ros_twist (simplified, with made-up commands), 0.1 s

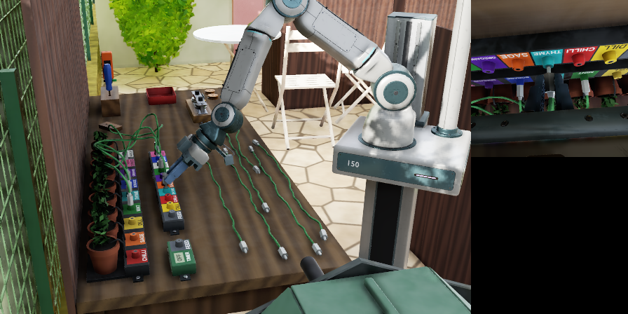R 479 -487 70, 45 -56 -69, 78 63 0, 13. Base. Camera 1598 255 699, -83 -40 -39, -44 90 0

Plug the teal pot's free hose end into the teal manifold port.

twist: {linear: {x: -0.001, y: 0.001, z: -0.024}, angular: {x: 0.00, y: 0.00, z: 0.00}}
gripper: {position: 0.000}
cmd_vel: {linear: {x: 0.000, y: 0.000}, angular: {z: 0.00}}
